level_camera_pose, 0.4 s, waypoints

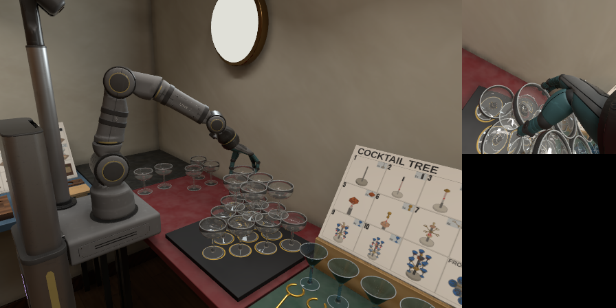R 51 405 1053, 1 100 0, 95 -1 30, 78, tips 13 -7 104, 18 84 105, 3 83 105. Base. Camera 1447, 0 31 95, 100 -2 0
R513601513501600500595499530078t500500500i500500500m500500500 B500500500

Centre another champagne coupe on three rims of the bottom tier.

R513602513501600500595499530081t501492497i500509498m500509499 B501501500
